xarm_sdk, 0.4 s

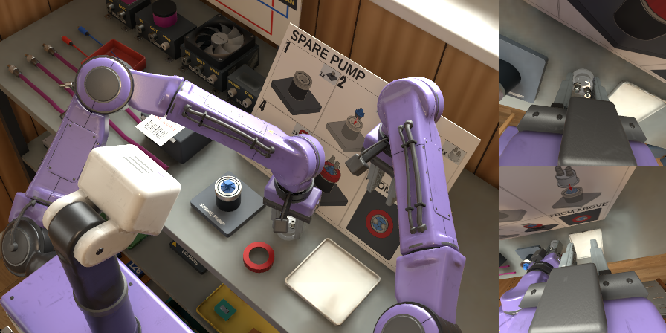R 532 -110 191, 0 0 -100, 0 -100 0, 30. L 453 22 18, 0 0 -100, 29 -96 0, 36. Base. Camera -89 -376 1076, 44 41 -79, 70 -72 2
right.set_servo_cartesian([531.7, -110.1, 191.3, 180.0, 0.0, -0.1])
right.set_gripper_position(268)
left.set_servo_cartesian([453.0, 21.5, 17.8, -180.0, 0.1, 17.0])
left.set_gripper_position(327)
base.move(0.0, 0.0, 0.0)

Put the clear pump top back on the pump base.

right.set_servo_cartesian([531.6, -110.0, 191.2, 180.0, 0.0, 0.0])
left.set_servo_cartesian([452.5, 23.6, 40.8, -180.0, 0.1, 17.0])
left.set_gripper_position(236)
